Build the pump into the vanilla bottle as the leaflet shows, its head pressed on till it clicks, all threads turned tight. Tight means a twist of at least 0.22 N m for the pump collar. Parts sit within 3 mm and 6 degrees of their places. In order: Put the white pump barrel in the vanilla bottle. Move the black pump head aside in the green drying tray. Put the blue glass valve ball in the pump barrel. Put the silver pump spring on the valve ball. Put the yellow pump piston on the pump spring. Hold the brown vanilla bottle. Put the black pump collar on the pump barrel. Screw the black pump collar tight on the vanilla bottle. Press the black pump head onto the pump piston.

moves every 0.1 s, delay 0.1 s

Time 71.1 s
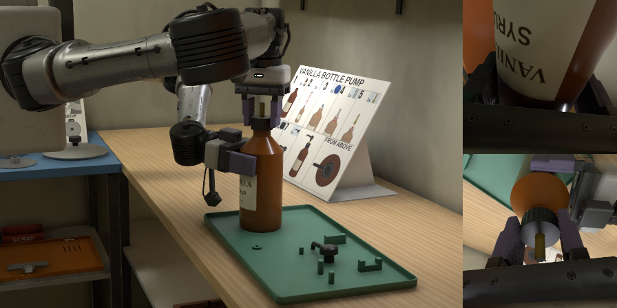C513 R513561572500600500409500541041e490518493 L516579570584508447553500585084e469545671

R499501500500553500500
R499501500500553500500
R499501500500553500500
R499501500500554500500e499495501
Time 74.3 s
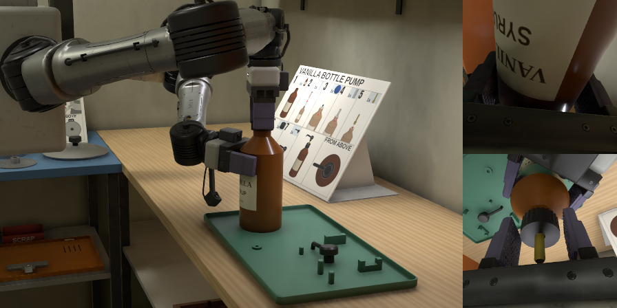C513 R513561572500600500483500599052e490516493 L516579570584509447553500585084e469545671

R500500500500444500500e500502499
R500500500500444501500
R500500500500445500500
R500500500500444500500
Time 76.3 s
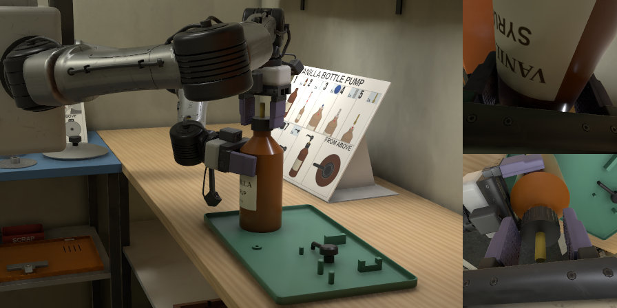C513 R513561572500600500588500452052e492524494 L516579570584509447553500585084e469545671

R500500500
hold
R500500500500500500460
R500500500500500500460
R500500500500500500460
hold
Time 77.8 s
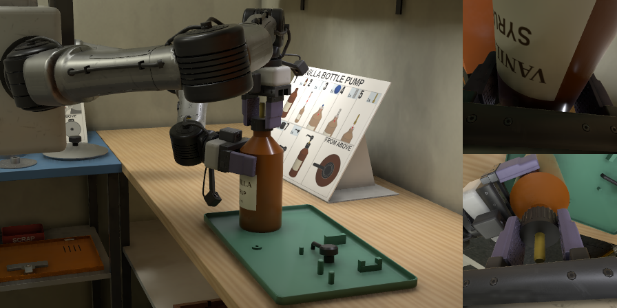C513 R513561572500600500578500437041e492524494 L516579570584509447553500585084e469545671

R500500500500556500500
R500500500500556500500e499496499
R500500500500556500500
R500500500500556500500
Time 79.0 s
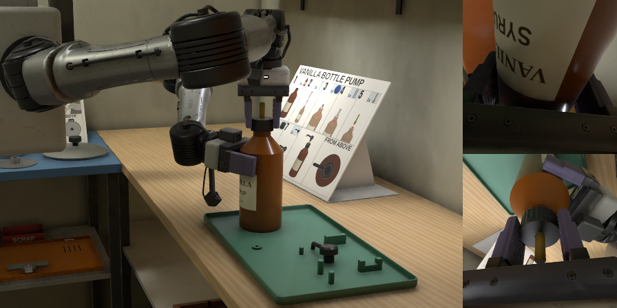C513 R513562572500600500400500509041e491520493 L516579570584509447553500585084e469545671

R500500500500556500500
R499500499500555500500
R499500500500556500500
R499500500500556500500e499495501
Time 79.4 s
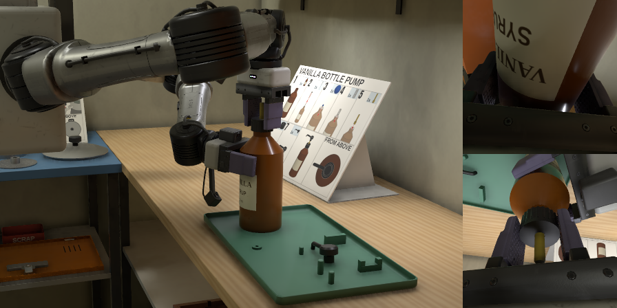C513 R513562572500600500439500579041e490518493 L516579570584509447553500585084e469545671

R500500500500555500500
R499500500500555500500
R499500500500556500500e499495500
R499500500500556500500
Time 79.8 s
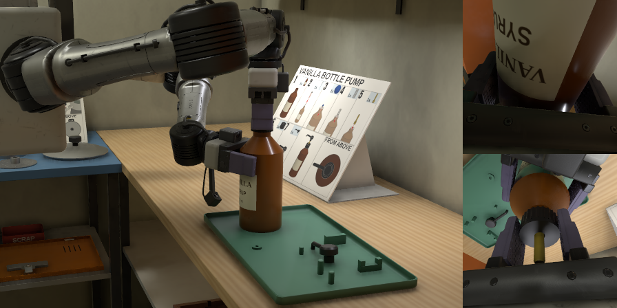C513 R513562572500600500516500599041e490517493 L516579570584508447553500585084e469545671

R500500500500555500500
R500500500500555500500e499494501
R499500500500556500500
R499500500500552500500
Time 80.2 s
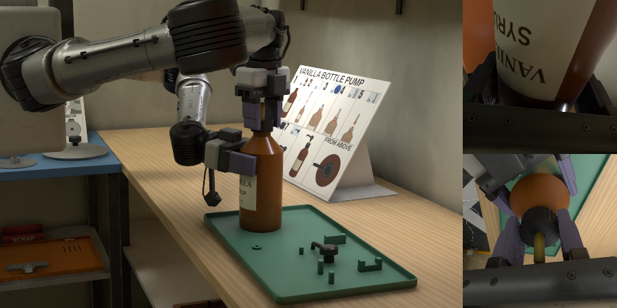C513 R513562572500600500583500556041e490514494 L516579570584508447553500585084e469545671

R500500500500533500500
R500500500
R500500500500502500500
hold
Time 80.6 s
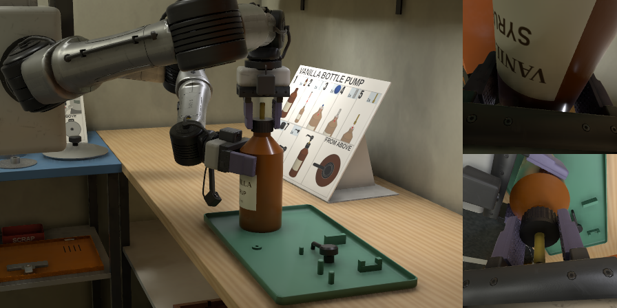C513 R513562572500600500600500509041e489514494 L516579570584509447553500585084e469545671

R499500500500500500511
hold
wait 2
R500500500
hold
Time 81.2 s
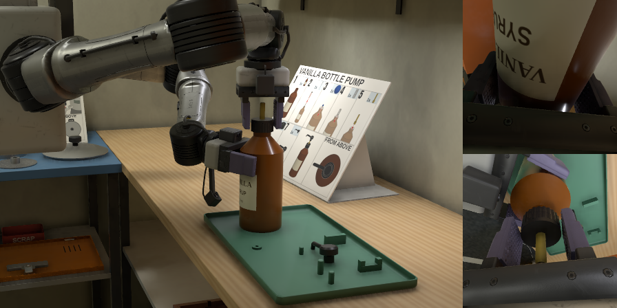C513 R513562572500600500600500509052e489514493 L516579570584509447553500585084e469545671

R501500500500496500500
R500500500500477500500
R500500500500457500500e500501500
R500500500500447500500
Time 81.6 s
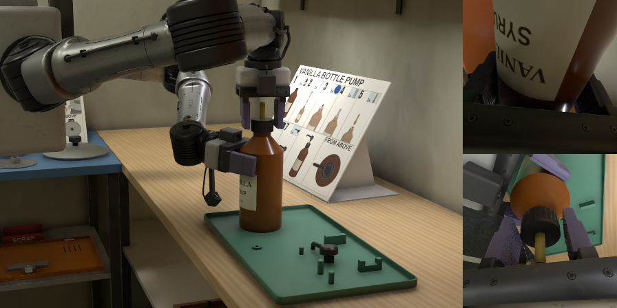C513 R513562572500600500599500515052e490514493 L516579570584509447553500585084e469545671

R500499501500445500500
R500500500500444500500e501503500
R500500500499444500500
R500500500499444500500
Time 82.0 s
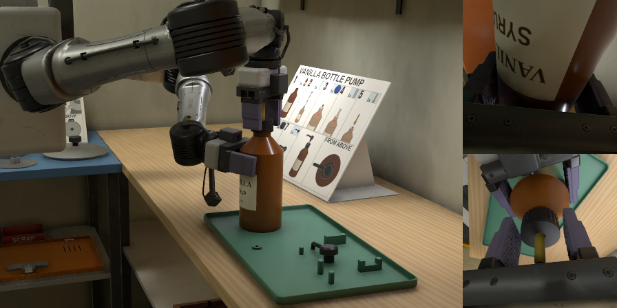C513 R513562572500600500552500585052e490515493 L516579570584509447553500585084e469545671

R500500500500445501500
R500501500500445501500e500502499
R500500500500444500500
R500500500500444500500
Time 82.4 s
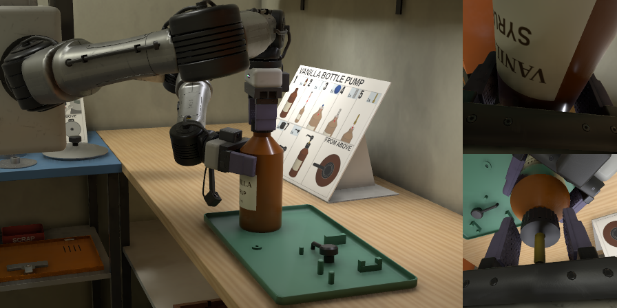C513 R513562572500600500473500596052e490517493 L516579570584509447553500585084e469545671

R500500500500445500500
R500500500500445500500e501503501
R500500500500444500500
R500500500500444500500
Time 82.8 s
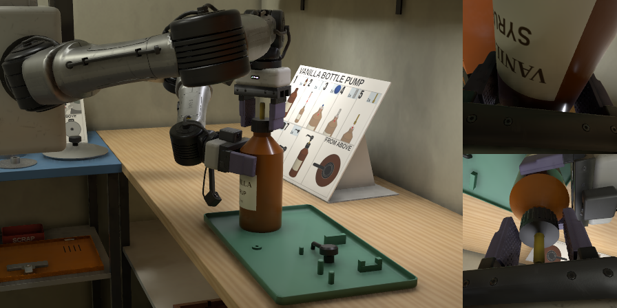C513 R513562572500600500411500546052e491519493 L516579570584509447553500585084e469545671

R500500500500444500500e500502499
R500500500500445500500
R500500500500445500500
R500500500500444500500
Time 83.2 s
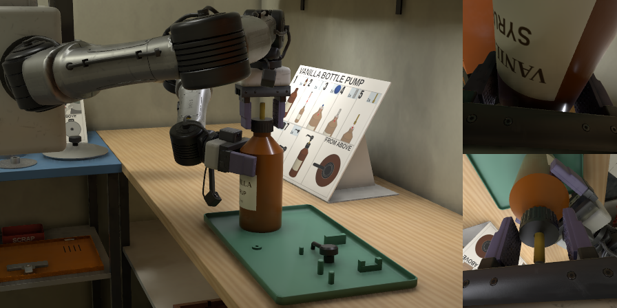C513 R513562572500600500406500467052e491520493 L516579570584509447553500585084e469545671

R500500500500444500500e500502499
R500500500500444500500
R500500500500445500500
R500500500500445500500e501503501
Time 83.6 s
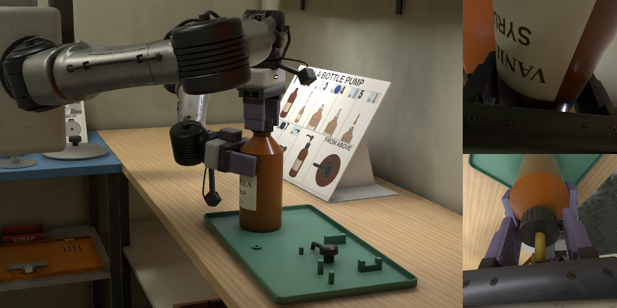C513 R513562572500600500451500413052e491522493 L516579570584509447553500585084e469545671

R500500500500445500500
R500500500500445500500
R500500500500445500500e500502499
R500500500500444500500
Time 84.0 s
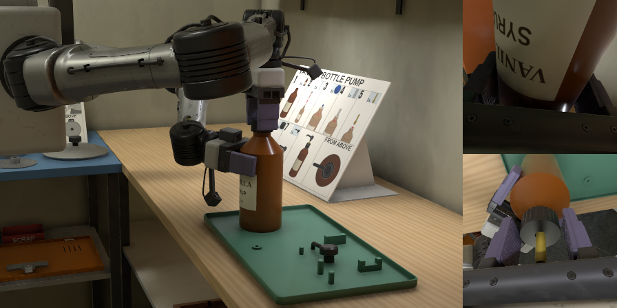C513 R513562572500600500540500408052e492524494 L516579570584509447553500585084e469545671

R500500500500448500500
R500501500500467500500
R500500500
R500500500500498500500
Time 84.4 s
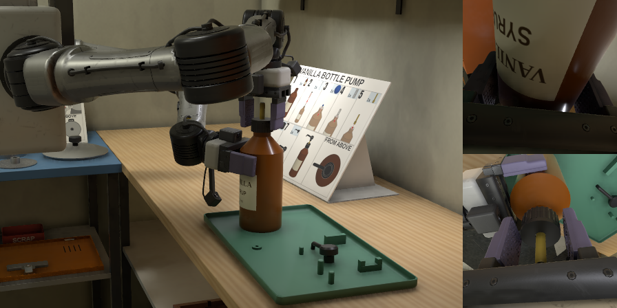C513 R513562572500600500588500452052e492525494 L516579570584509447553500585084e469545671

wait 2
R500500500500500500460
R500500500500500500460
R500500500500500500460
R500500500500500500460
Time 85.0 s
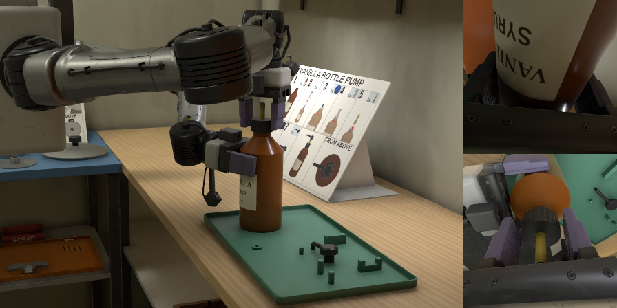C513 R513562572500600500590500456052e492525494 L516579570584509447553500585084e469545671

R500500500500500500460
R500500500500500500490
R500500500500504500490
R500500500500523500490e499495500
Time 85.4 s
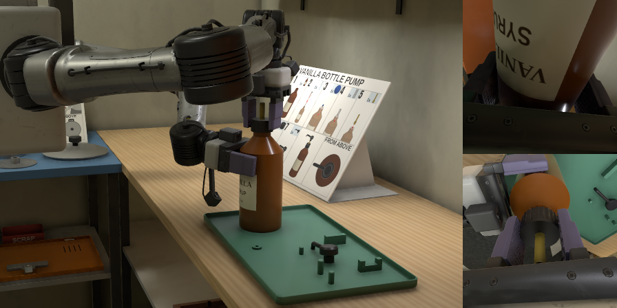C513 R513562572500600500590500456041e492525494 L516579570584509447553500585084e469545671

R500500500500543500500
R500500500500553500500
R500500500500555500500
R500500500500556500500e499494500
